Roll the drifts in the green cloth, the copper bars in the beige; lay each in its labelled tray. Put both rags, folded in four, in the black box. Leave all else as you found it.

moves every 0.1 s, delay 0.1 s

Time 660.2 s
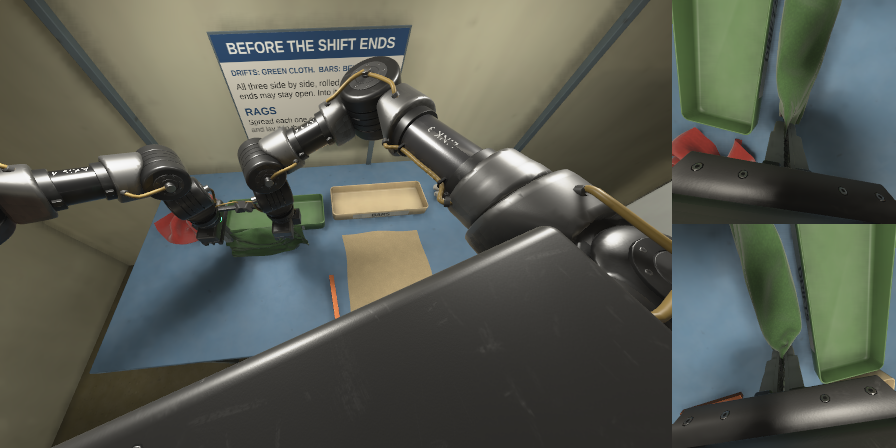C557 R465647339499599511491489599004e516552349 L420647335499599511509511401003e381551290 E477557

R506489509503500500500 L506489509503500500500
R503493506502500500500 L503493506503500500500
L501497502
hold
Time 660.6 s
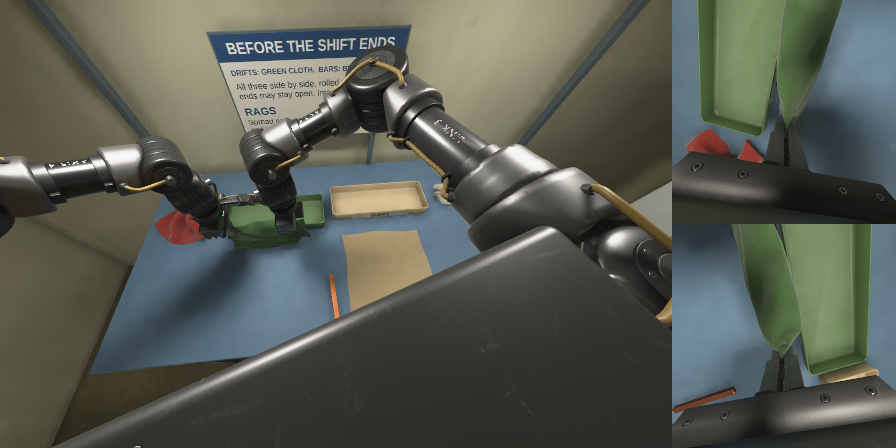C557 R466644341499599514491486599004e518549350 L421644337499599514509514401003e382549290 E477557

hold
hold
hold
hold
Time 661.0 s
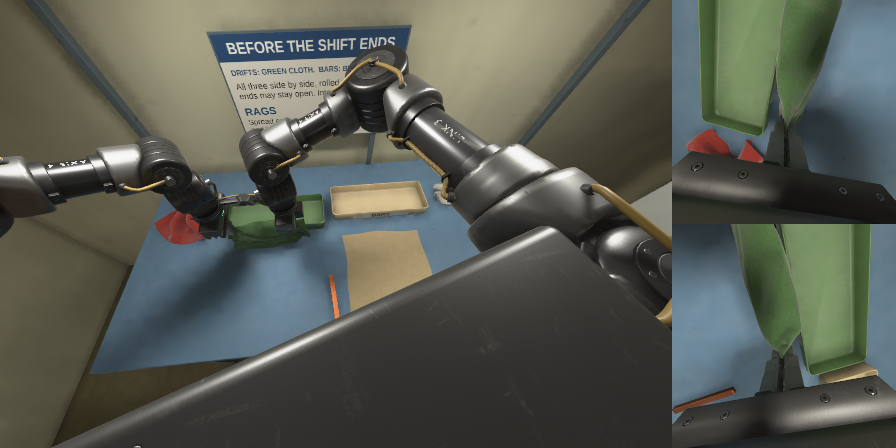C557 R466644341499599514491486599004e518549350 L421644337499599514509514401003e382549290 E477557

hold
hold
R502497506501500501500 L501497505
R503494512502500501500 L502495511501500501500
R503493515 L503493515502500501500
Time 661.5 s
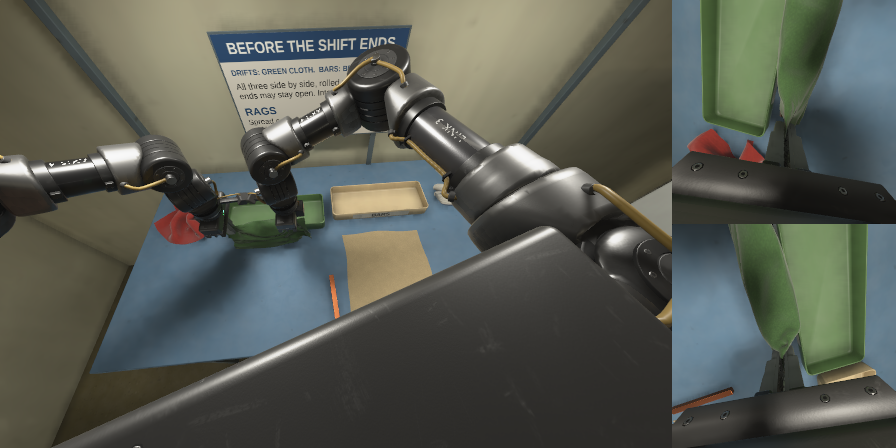C557 R467643344498599515491485598004e520548351 L422643340499599515509515401003e384549291 E477557

R503494514502500500500 L503493515
R502494514 L502493514502500500500
R501494515502500500500 L501494514
R500495518502500500500e503492501 L500496517502500500500
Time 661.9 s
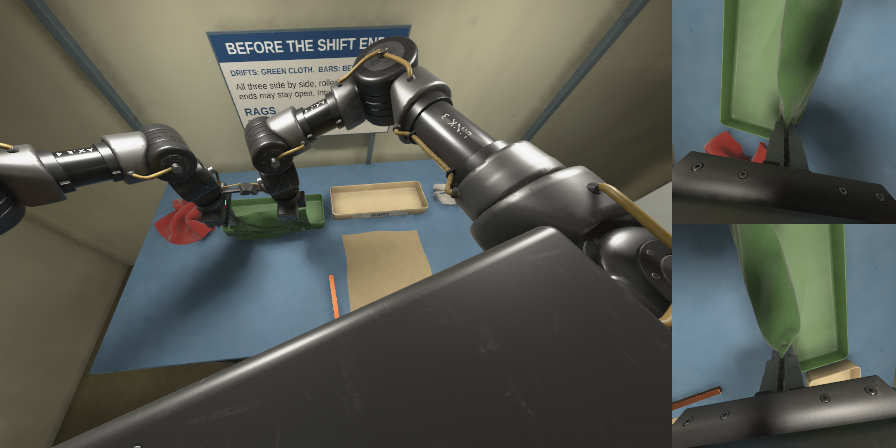C557 R468641350498599517491483598004e522546352 L422641346499599517509517402003e387548293 E477557

R499498521502500500500 L499499521
R499499523502500500500 L498500523502500501500e512499508
R498500523502500501500 L498500523503500501500e512499507
R498500523503500501500 L498499523e512501508
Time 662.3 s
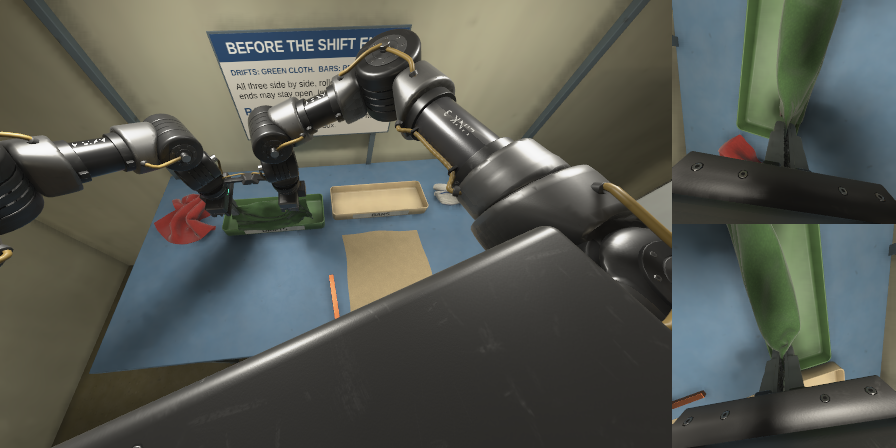C557 R467640360498598519491481598004e522545352 L422640355498598519509519402003e392547296 E477557

R498499522 L498499522502500500500e512502508
R498498522502500500500 L498499523503500500500e513502507
R498500522502500500500 L498500522e515502508
R498499523503500500500 L498499523502500500500
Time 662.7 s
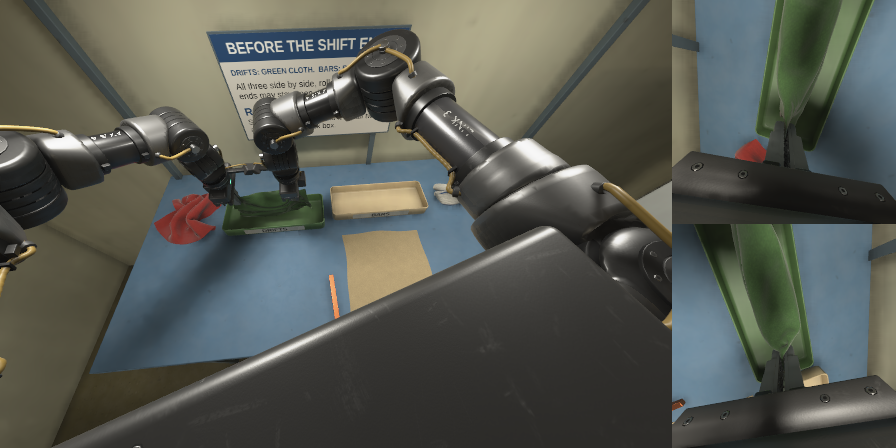C557 R466641370498598522491478597004e522545352 L421641365498598522509522403003e398549299 E477557

R498500522503500501500 L498500522503500500500
R499502517 L499502517
R500504511 L499504511
R499505508 L499505508
